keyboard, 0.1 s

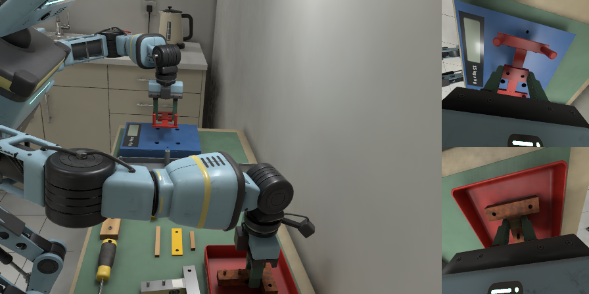R 116 549 557, 0 100 1, 14 1 -99, 25. L -147 476 1189, 1 100 0, 99 -1 12, 50. Base. Camera 1393, 4 43 90, 100 -9 0

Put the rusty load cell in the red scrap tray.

R> f5 x25 L> x10
